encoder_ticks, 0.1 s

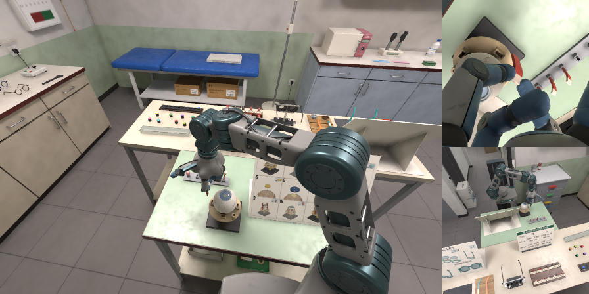R joints 35 -97 24 84 -1 70 62, 399 287 177, 1 4 -100, 100 1 1, 10, tips 0 -13 157, 126 0 136, 0 16 159, 24 0 98. Torso joints 576. Base. Camera 21 177 732, 71 12 -69, 17 -99 0
2451,946,2323,3002,2033,2841,2757,10,0,-13,157,126,0,136,0,16,159,24,0,98,576,0,0,2048

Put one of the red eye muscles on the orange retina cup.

2469,909,2296,3047,2043,2836,2769,0,0,-8,155,126,0,136,0,9,156,24,0,99,576,0,0,2048
